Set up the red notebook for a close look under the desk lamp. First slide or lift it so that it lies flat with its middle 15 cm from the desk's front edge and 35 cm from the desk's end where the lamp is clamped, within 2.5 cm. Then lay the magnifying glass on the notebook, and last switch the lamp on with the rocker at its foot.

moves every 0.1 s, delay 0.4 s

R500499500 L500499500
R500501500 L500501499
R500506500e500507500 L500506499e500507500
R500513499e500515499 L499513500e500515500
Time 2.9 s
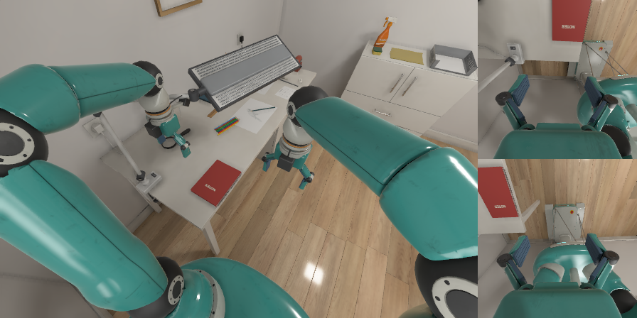C552 R530610320500600500585500447096e548543251 L447612348500600500585500447096e434535280

R500519499e500520500 L499519500e500520500
R499523500e500521500 L500524500e500521501
R499524500e500521501 L500524499e500521501
R500521499e500520500 L500520499e500520500
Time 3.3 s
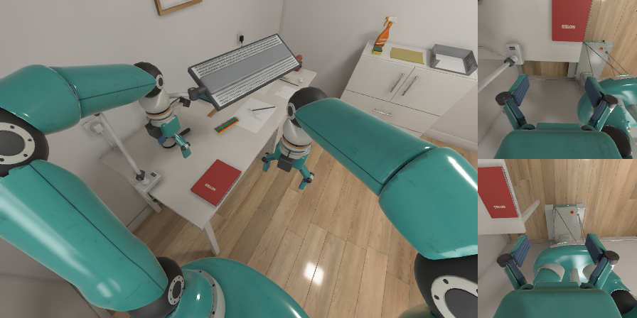C552 R530610320500600500585500447096e548542251 L447612348500600500585500447096e434534280

R500518499e500520500 L500518500e500520500
R500518499e500520500 L500518500e500520500
R500518500e500520500 L500518500e500520500
R500519500e500520500 L500519500e500520500
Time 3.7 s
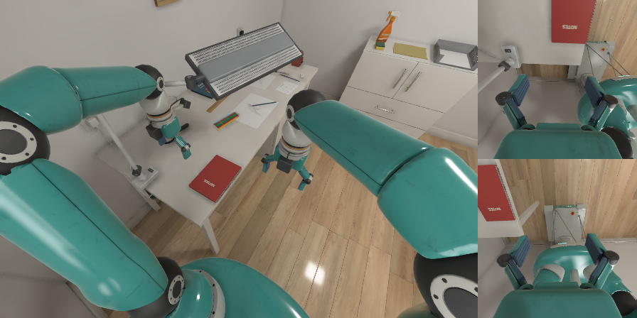C552 R530612320500600500585500447096e548542251 L447614348500600500585500447096e434534280

R500518500e500520500 L500518499e500520500
R500518499e500520500 L500518499e500520500
R499518499e500520500 L500518500e500520500
R499516500e500520500 L499516500e500520499
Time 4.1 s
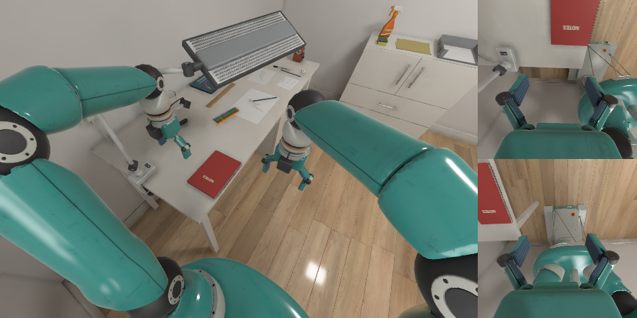C552 R530611320500600500585500447096e548543251 L447614348500600500585500447096e434535280

R500511500e499518499 L499511500e500518498
Re500510499 L500504499e500510498
L500500499
hold
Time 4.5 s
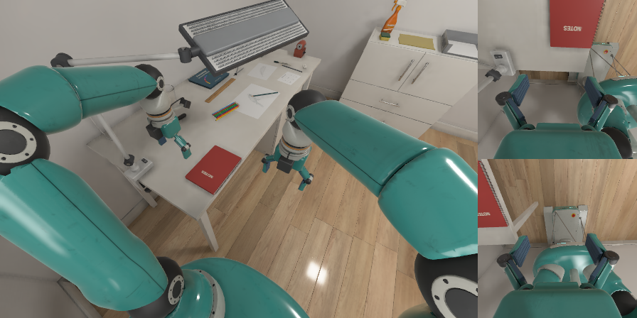C552 R530611320500600500585500447096e548542251 L447613348500600500585500447096e434534280

hold
hold
L502510501501500499460
L505522503503500498460
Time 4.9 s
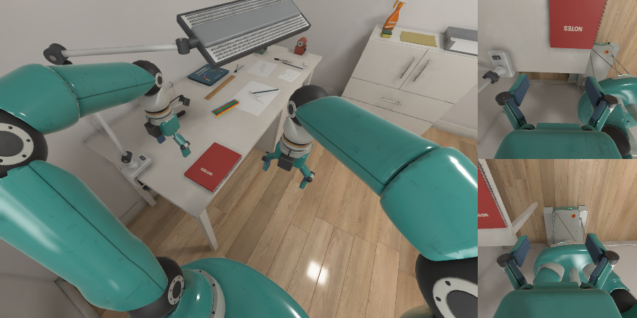C552 R530609320500600500585500447096e548543251 L447612348500600500585500447096e434535280

L508534506505500497460
L511542508506500497460
L518542513506500496461
L525537519507500496500
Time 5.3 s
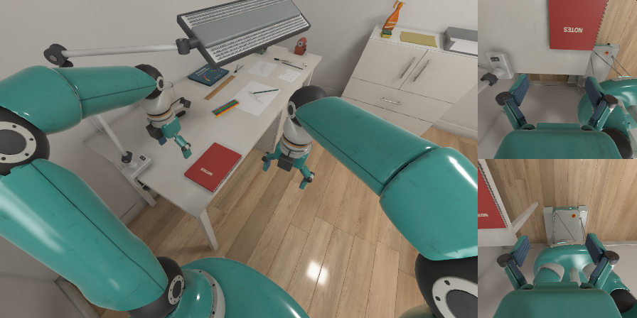C552 R530609320500600500585500447096e548543251 L448617349501600502585500447091e434535281

R500500500 L533526524507500496500
L537518526506500496500
L534518525505500497500
L528521520
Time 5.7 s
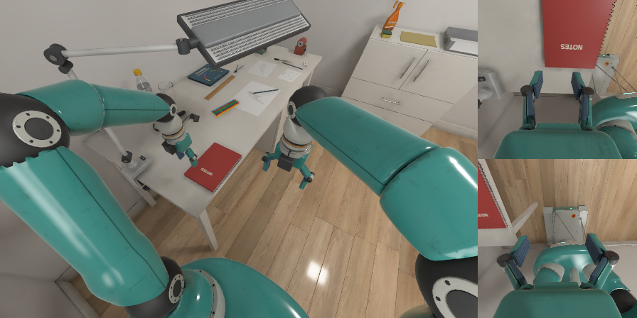C552 R530609320500600500585500447096e548543251 L456635355507599511585500447041e436538290

L519520514502500499500
L511516508
L505510504
L502504501
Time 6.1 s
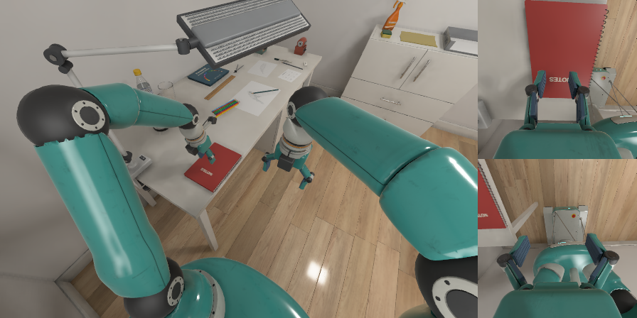C552 R530610320500600500585500447096e548543251 L470644365510598517585500447041e441544303

L501501500
hold
hold
hold
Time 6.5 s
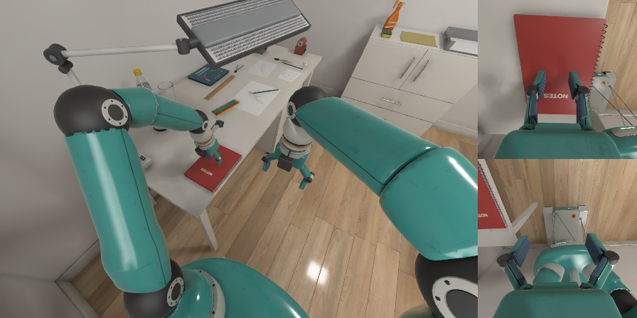C552 R530610320500600500585500447096e548543251 L474650368511598518585500447041e443547307

hold
hold
L499498499
L499497499
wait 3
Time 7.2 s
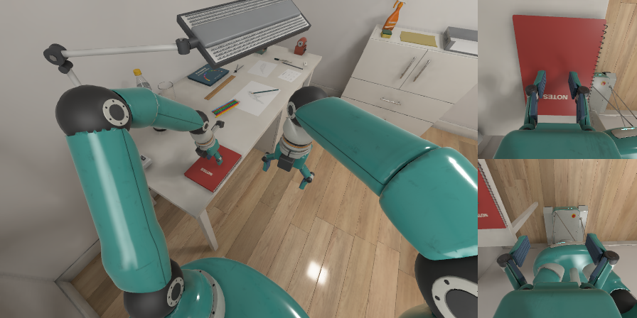C552 R530610320500600500585500447096e548543251 L474650368511598518585500447041e443547307

L500504500
L500510500
L500511499
L500507501
L500504507
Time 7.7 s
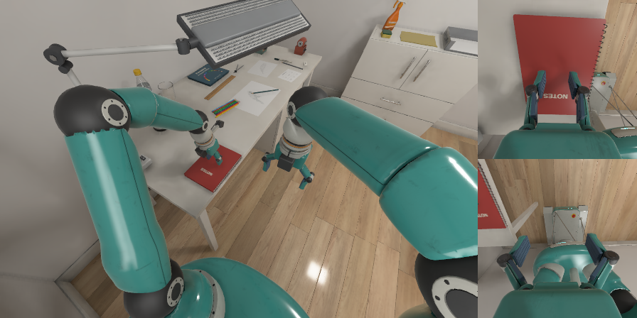C552 R530610320500600500585500447096e548543251 L474649368511598518585500447041e443547307

L500505517
L501505528
L502505536
L502505541
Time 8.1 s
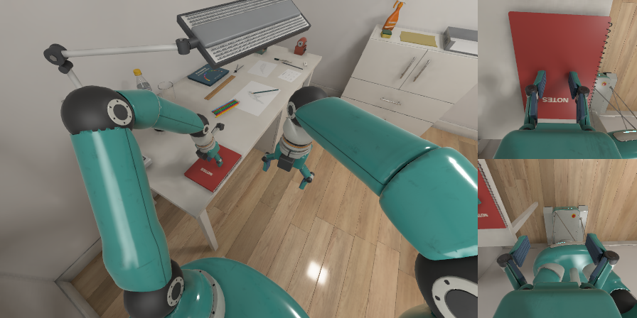C552 R530610320500600500585500447096e548543252 L474653369511598518585500447041e444549310

L502505543
L502505543
L502505542
L501505538
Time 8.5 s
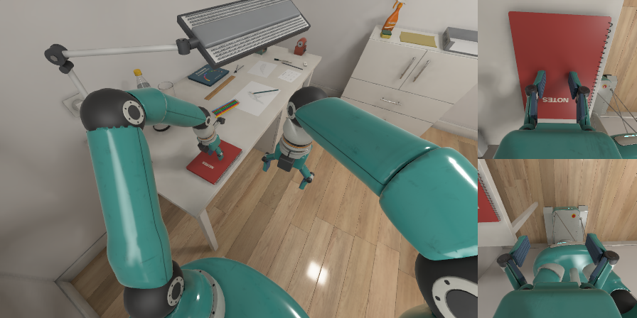C552 R530610320500600500585500447096e548543251 L474653383511598517585500447042e446555318

L501505532
L501505524
L501505516
L501505508
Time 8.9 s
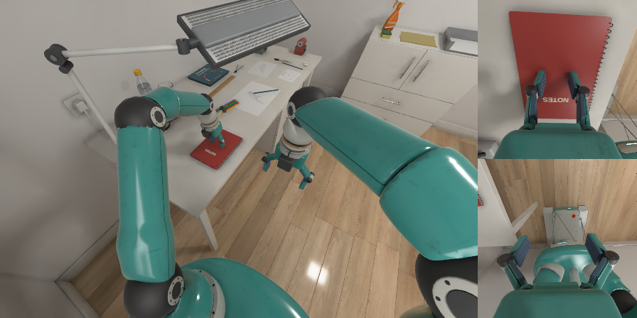C552 R530610320500600500585500447096e548543251 L475653400511598517585499447042e451567327

hold
L500505502
hold
L500503502500500500540
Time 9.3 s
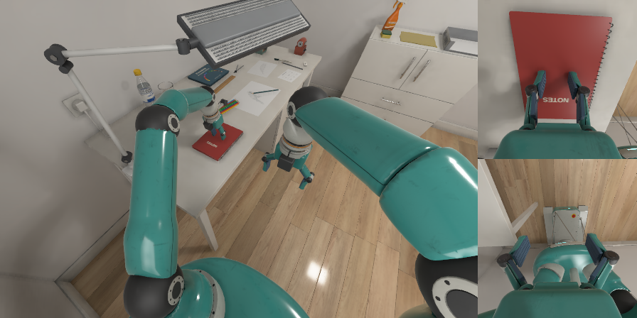C552 R530610320500600500585500447096e548543251 L475653407511598517585500447041e453573331

L497494502501500500540
L491484503501499500540
L476478506503494500540
L461480509505490499539
L452490512506487499500
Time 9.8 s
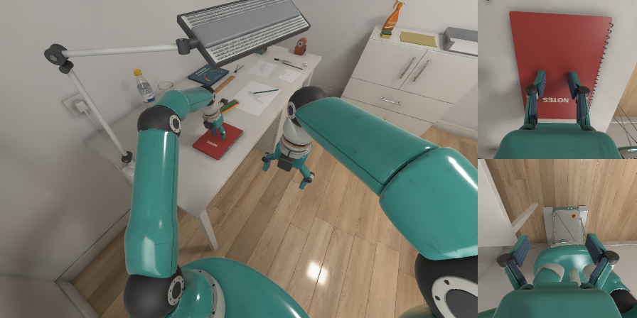C552 R530610320500600500585500447096e548543251 L475653407511598517585499447042e453573331

L449497513507485499500
L448501513507485499500
L447500512507485499500
L447500513507484499500
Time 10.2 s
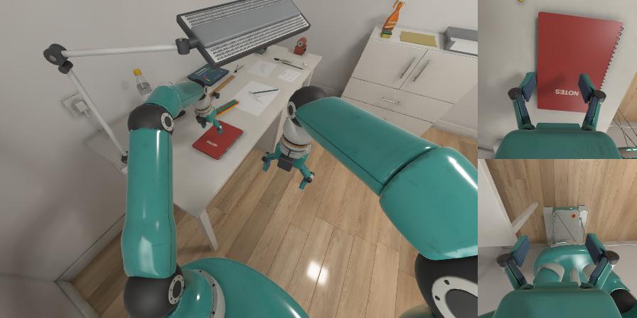C552 R530610320500600500585500447096e548543251 L463645410510597523590501456090e446570328

L448500513507485499500
L448501513507485499500
L448501512507485499500
L450500512507485499500
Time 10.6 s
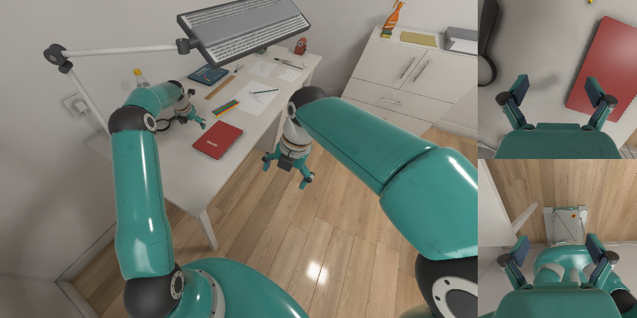C552 R530610320500600500585500447096e548543251 L440646416505594535598503478096e437571327

L454500511506486499500
L464500508505490500500
L476500505503493500500
L486499503502496500500
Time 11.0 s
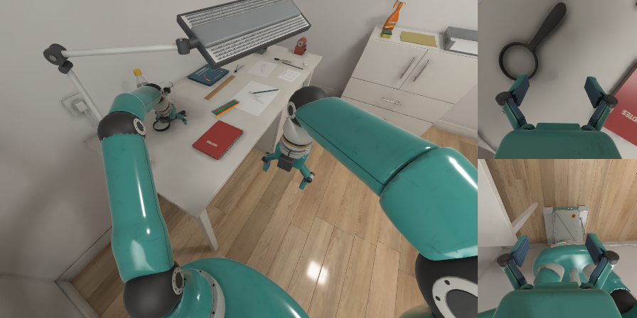C552 R530610320500600500585500447096e548543251 L417647422498590544600502502096e430577328

L493499502501498500500
L497499501501499500500
hold
hold
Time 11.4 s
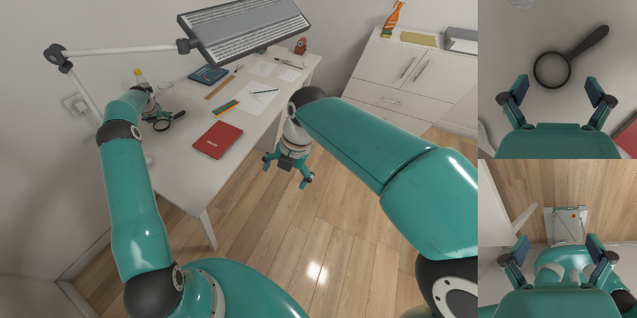C552 R530610320500600500585500447096e548543251 L403647425492587549599500516096e426582329

hold
L499506502
L499514505
L499519506
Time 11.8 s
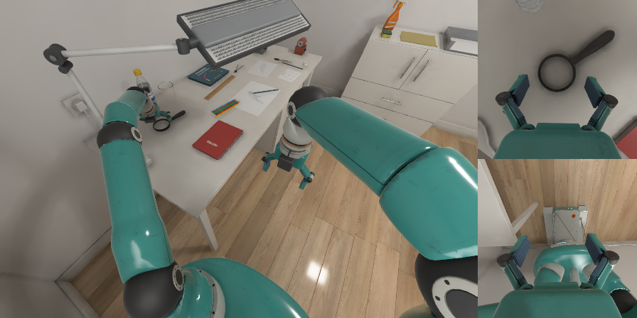C552 R530610320500600500585500447096e548543251 L402647425491587549599500517096e426583329

L499517506
L499511504
L499506502
hold
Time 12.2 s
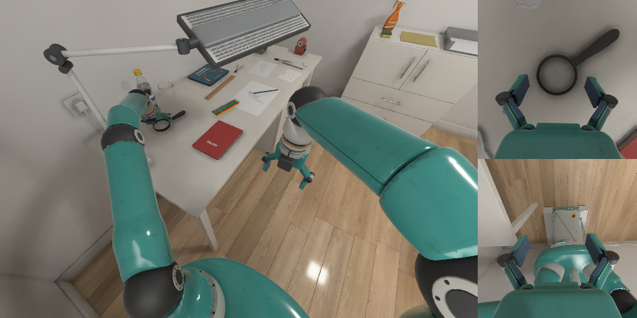C552 R530610320500600500585500447096e548543251 L402653427492587549599500517096e426588331

hold
hold
L500498499500500500460
L500498500500500500460
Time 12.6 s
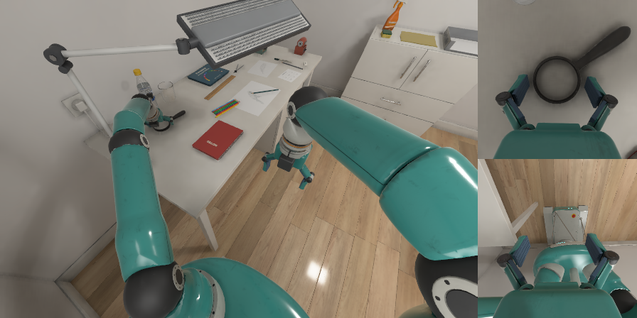C552 R530610320500600500585500447096e548543251 L402657428491587549599500517096e426592332

L500499500500500500460
L500499500500500500460
L500499499500500500490
L500499499500500500490
L501494499500500500490
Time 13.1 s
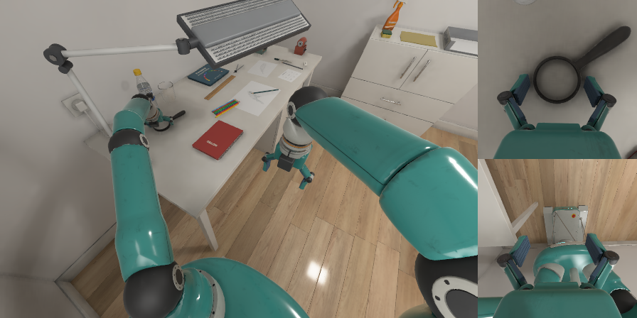C552 R530610320500600500585500447096e548543251 L401657428491587549599500517082e426592332

L502483499
L503475499
L504474498
L503480498
